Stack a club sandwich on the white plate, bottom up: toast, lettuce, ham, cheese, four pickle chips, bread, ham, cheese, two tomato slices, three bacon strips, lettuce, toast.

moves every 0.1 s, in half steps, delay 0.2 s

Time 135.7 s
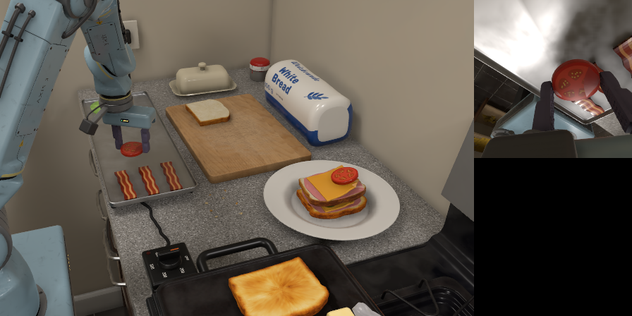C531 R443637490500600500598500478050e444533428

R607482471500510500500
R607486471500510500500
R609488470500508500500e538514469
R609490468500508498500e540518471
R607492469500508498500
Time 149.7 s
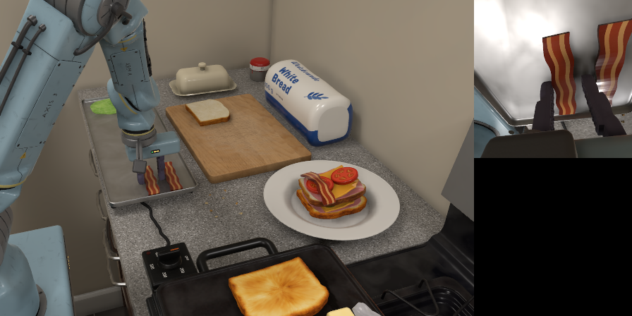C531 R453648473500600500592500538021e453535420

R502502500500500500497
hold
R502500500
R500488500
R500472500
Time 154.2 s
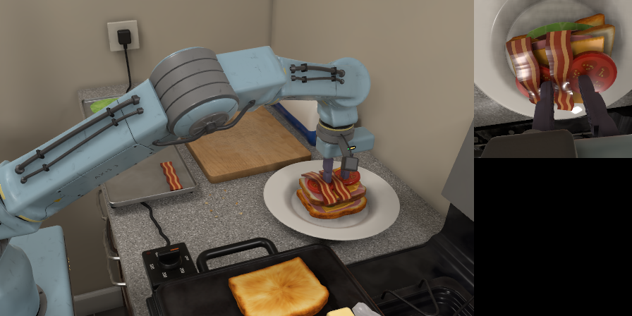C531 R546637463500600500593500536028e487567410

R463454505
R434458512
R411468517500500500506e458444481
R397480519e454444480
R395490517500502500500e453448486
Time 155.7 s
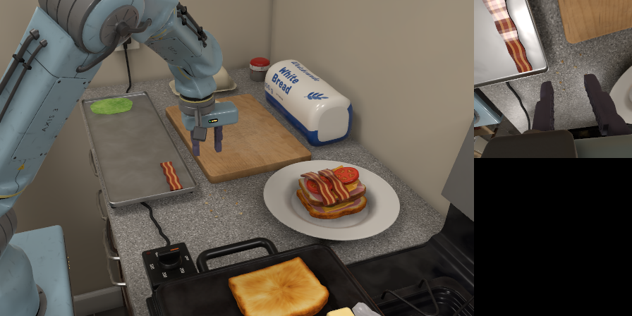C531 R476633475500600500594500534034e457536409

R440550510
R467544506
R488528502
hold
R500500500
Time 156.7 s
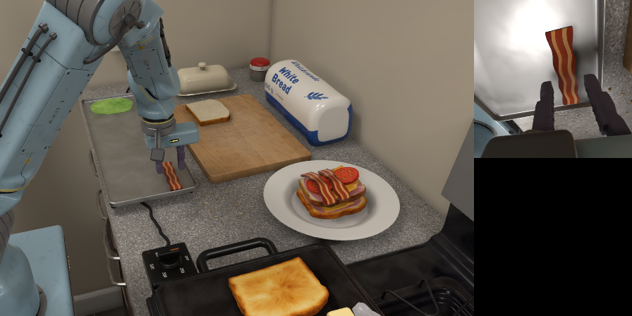C531 R462645477500600500594500534034e457538418

R500514502
R508506503
R516502504
R514502504
hold
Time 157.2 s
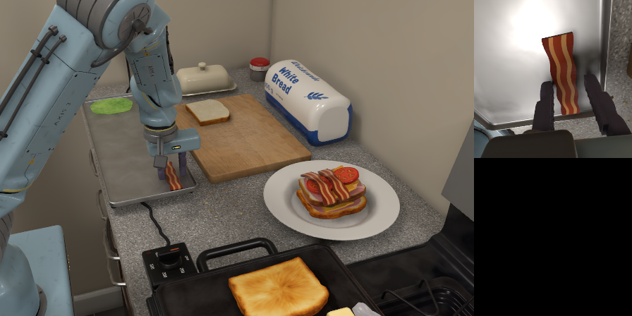C531 R463648477500600500594500535034e459540419

hold
R500502500500500500482
hold
hold
hold
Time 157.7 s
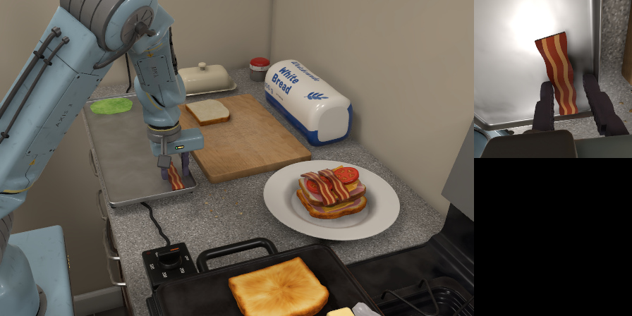C531 R464648478500600500594500534023e460540419

R500500500500500500497
hold
R500498500
R500488500
R502472500
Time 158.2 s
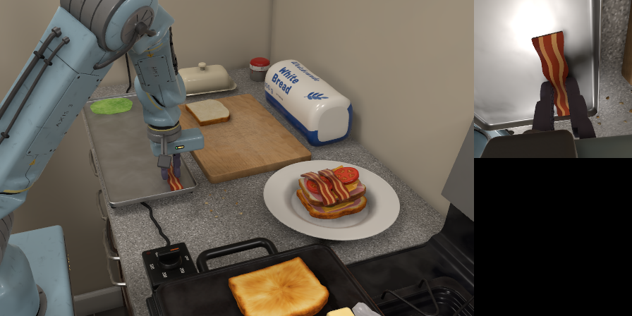C531 R464648478500600500594500534014e460540419

R504456499
R508444497
R512448498
R512462498
R508480499
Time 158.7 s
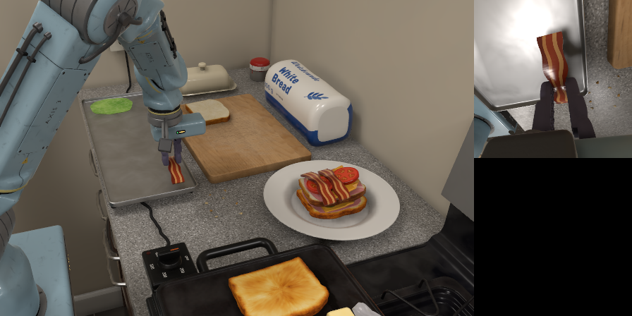C531 R466637477500600500594500534014e455536414

hold
hold
hold
hold
hold
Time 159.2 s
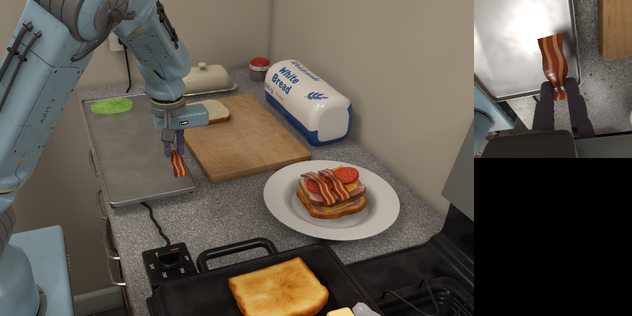C531 R467634477500600500594500534014e454535413

R529486498
R557472493
R584470487
R597474486500498500500e535520476
R607478485
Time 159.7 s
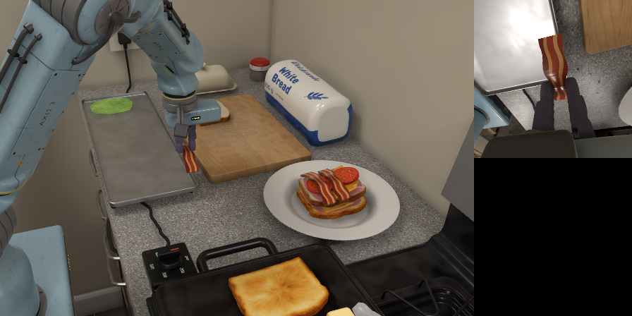C531 R478629476500600500594500534014e456536410

R609480486
R606484487
R607488485
R609492484
R607494485
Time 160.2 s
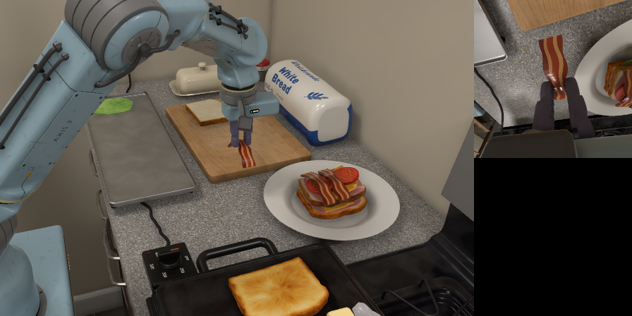C531 R504625473499600500594501535014e465542407

R608500488e551552509
R607506485
R607512485
R604520487
R596534488
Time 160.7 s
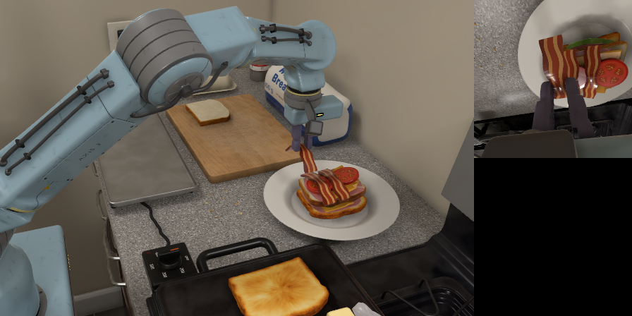C531 R533625468499600500593501535014e478555409

R580544490
R551548492
R525544497
R508532499
R500518500500498498514
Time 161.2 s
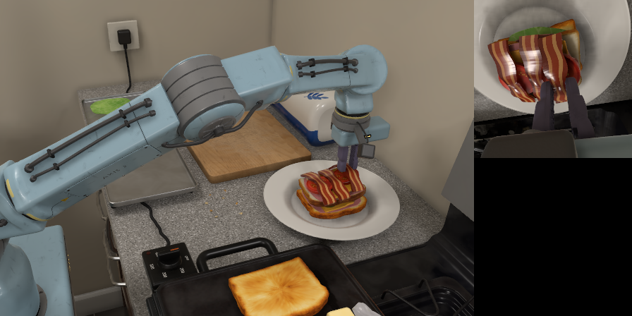C531 R554636466499600500593501536014e490573417

hold
R498502500500500500500
hold
hold
hold
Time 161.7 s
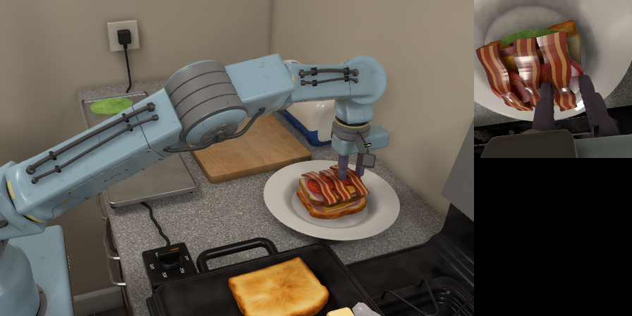C531 R554638466500600500593500536028e490574416

hold
hold
R500488500
R496474501
R482464512
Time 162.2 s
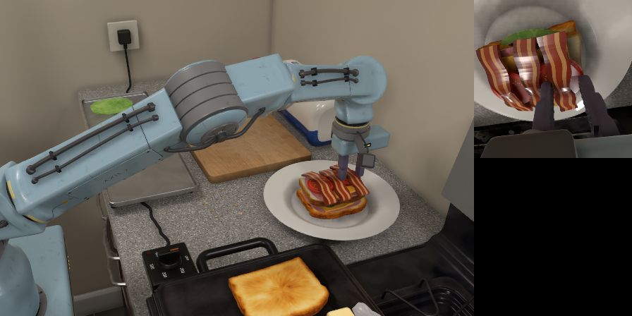C531 R554638466500600500593500536028e490574416

R464460526500502500500
R440464543500506500500e475462503
R422472555500512500500
R416480560500514502500
R411486563500514502500
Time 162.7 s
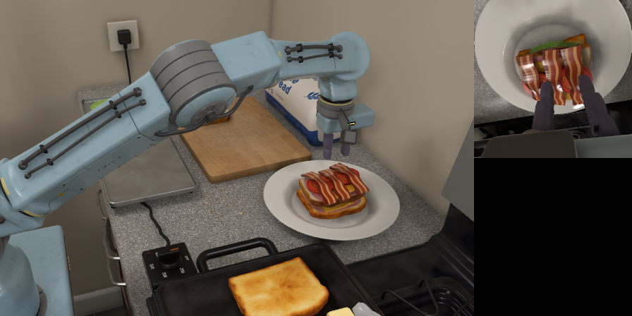C531 R542628474500600500595500532028e484565417

R411492561500514500500
R411492563502514500500
R413494561502514502500
R413498561500514502500e476484527
R411500563500514502500
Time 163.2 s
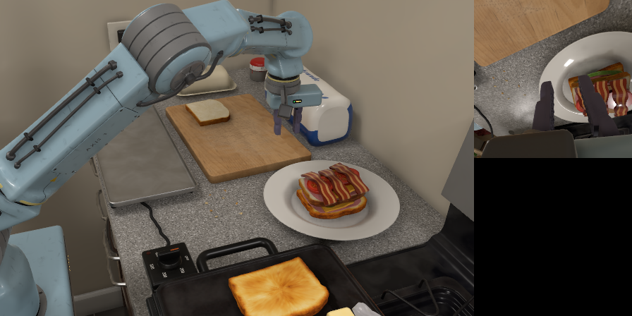C531 R520626489500600500598500520028e477557422

R413502561500514500500
R413504561500514500500
R409504563500514502500
R411506561500514502500
R416506560500514500500
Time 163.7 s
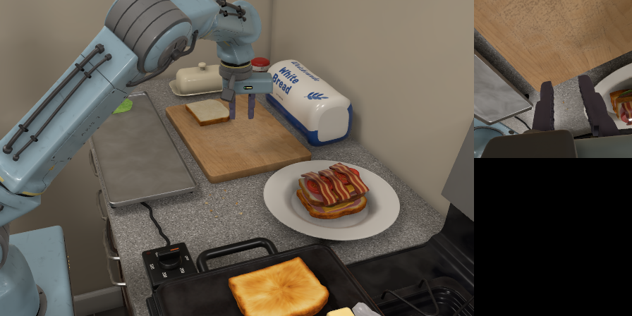C531 R494626508499600500600501505028e468552434

R414506560500512500500e476502543
R413508561502512502500
R411510561502514502500
R411512561500514502500
R413512561500514500500
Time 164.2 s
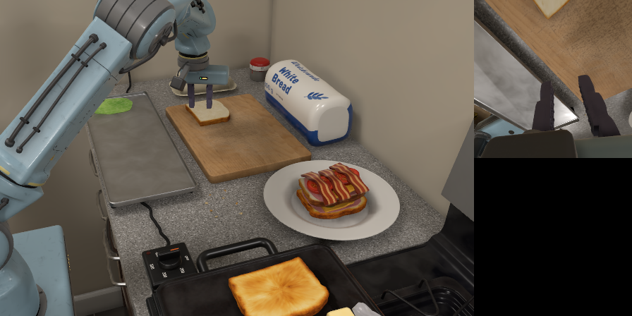C531 R471628524499600501600501492028e461553447

R413514561500514500500
R411514561500514502500
R414518560500514502500
R416522560500514500500e464530558
R414524560500514500500
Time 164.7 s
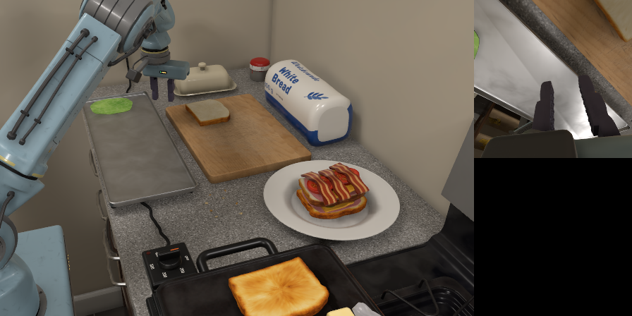C531 R450632540498600500598502480028e452556460

R418532556502510502500
R423538553502506500500
R445538539500504500500
R464536526
R485524510
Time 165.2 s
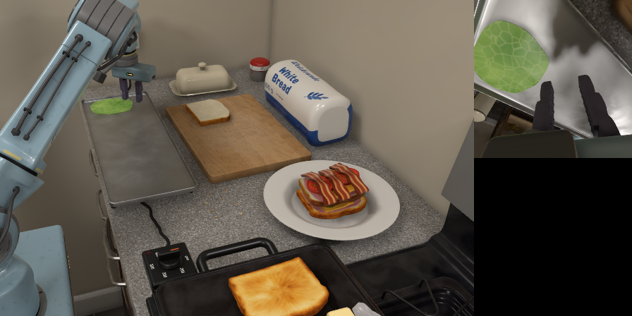C531 R428640555498600501596502471028e441565475

R496508503
hold
hold
R500502500
R496508503500504500500
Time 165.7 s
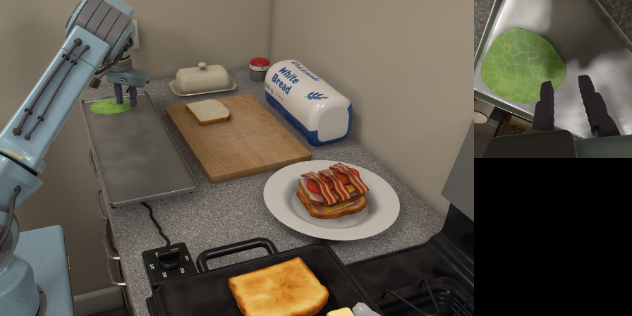C531 R425644557498600501596502471028e438569480

R493518509500506500500
R495518509500506500500
R499514504
R500510500
hold
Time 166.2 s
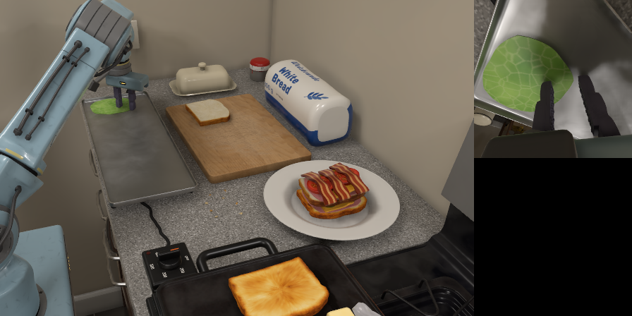C531 R424648558498600501594502467028e438571481

R500504500
hold
hold
R500504500500500500494
hold
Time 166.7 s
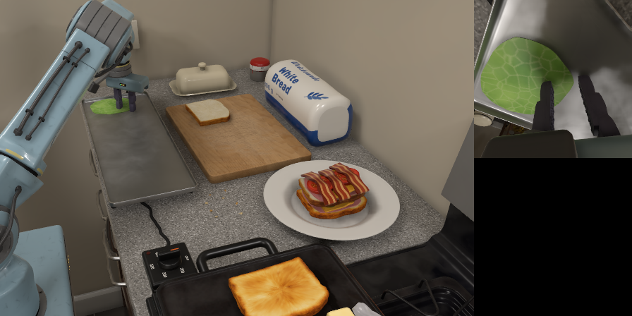C531 R424648558498600501594502467028e438571482

hold
hold
R500506500500500500496
hold
R500506500500498500494
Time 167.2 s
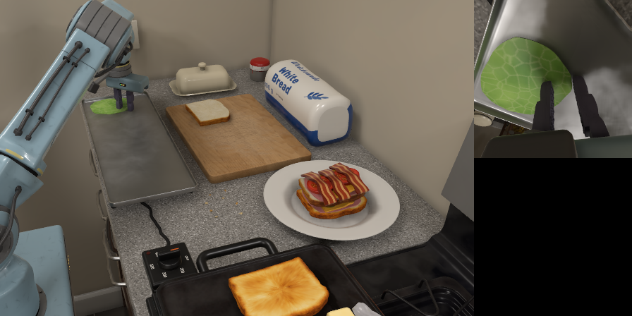C531 R424648558498600501594502467018e438571482

hold
hold
hold
R500506500498500500493
hold
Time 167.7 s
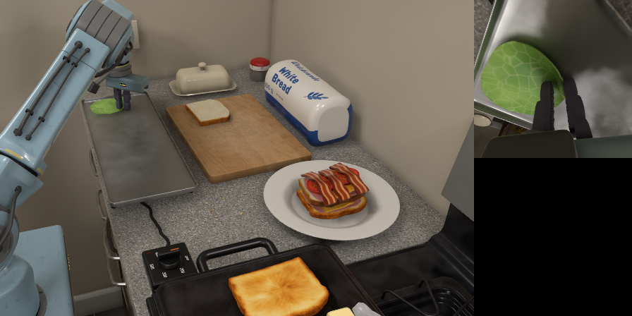C531 R424648558498600501595502468012e438571481

hold
hold
hold
hold
R500496500
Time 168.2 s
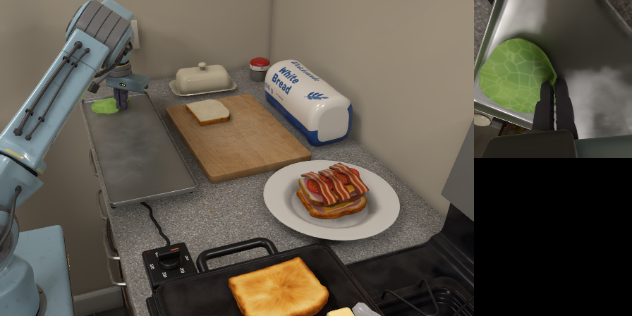C531 R424648558498600501595502468003e437572482

R500482500
R496460499
R490438501
R483422504
R479422507
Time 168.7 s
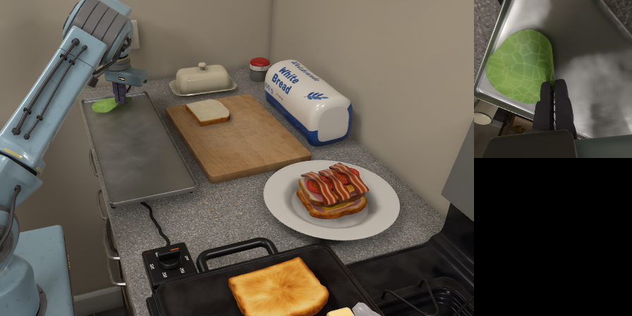C531 R423642558498600500595502468003e437570481

R479432507
R481450506
R489468505
R496486503
hold
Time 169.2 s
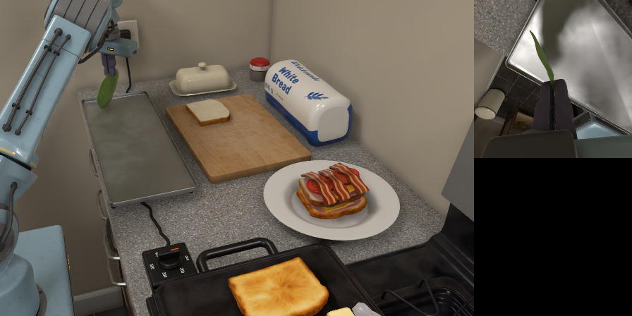C531 R418624560498600501595502468003e429563480

hold
hold
hold
hold
hold
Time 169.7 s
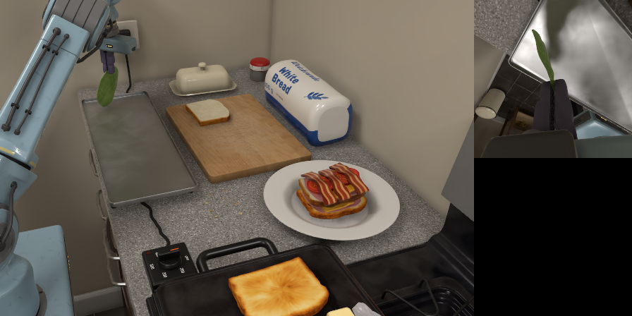C531 R418624560498600500595502468003e429564480

hold
hold
R511498489
R527494477
R547488464e539476463
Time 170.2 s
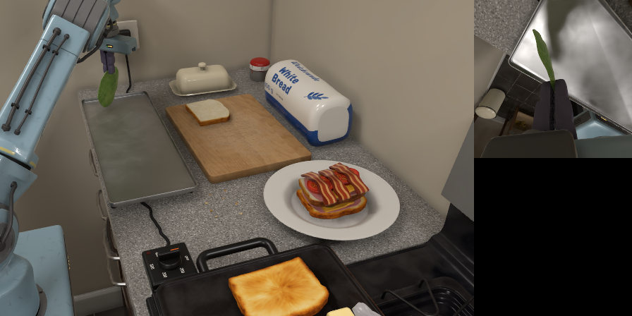C531 R419624560498600500595502468003e430563479

R560484453
R576484441
R581482434
R586482430
R588482431
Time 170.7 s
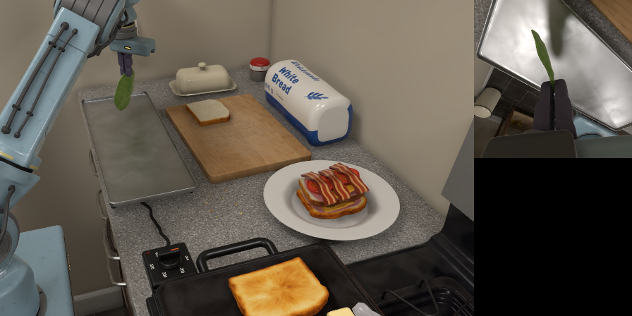C531 R434620548498600501595502468003e439556469

R588484431
R586486430500500498500e537474434
R586486428
R588486429
R588488431
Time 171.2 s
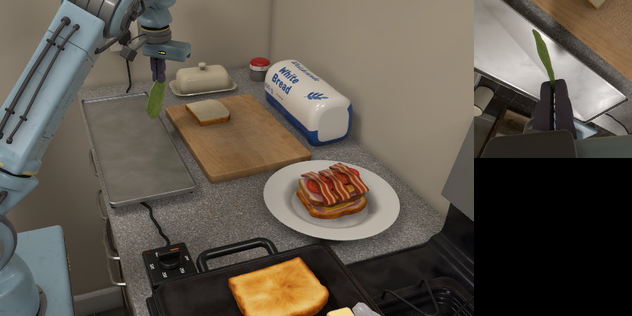C531 R457616529499600501595502468003e449547451

R586488430
R588488431498500498500
R588490429
R586492430
R588492429
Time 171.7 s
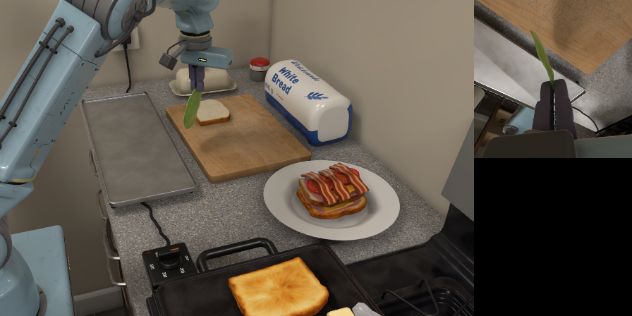C531 R480613509499600501595501468003e455542435

R588494431e526504455
R588496431e530508457
R590498429498500498500e527510463
R588500431
R589502433
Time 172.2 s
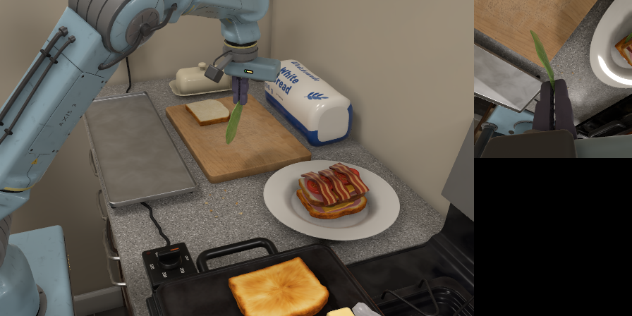C531 R504611490499600501595501468003e461542423

R591504433
R590508439
R588514445
R586524455
R581532464
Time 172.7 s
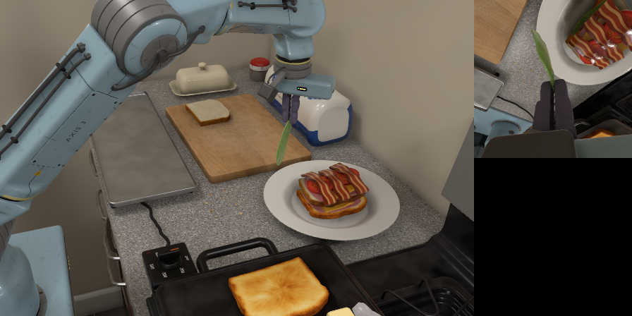C531 R530613471500600500595500468003e472549415

R572538473
R565542478
R555544483
R546546486
R536544486
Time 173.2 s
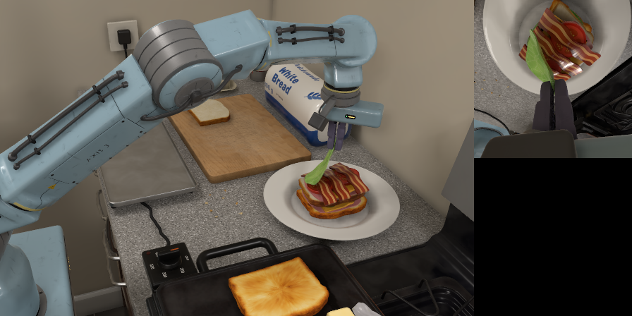C531 R549623463500600500595500468003e483563417

R528542489e523536495
R521538493
R515534496
R508528499
R504524499500500500507
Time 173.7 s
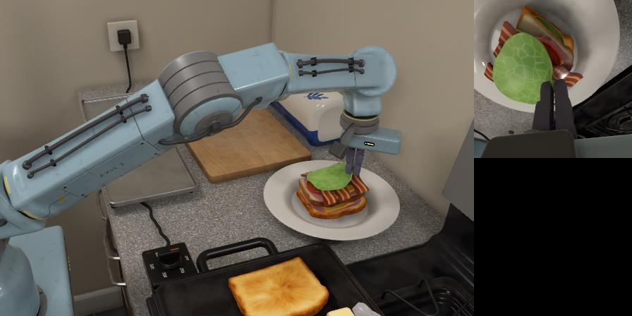C531 R556633461500600500595500468003e488571417

hold
R500504500
hold
R500500502500500500512
R500498500
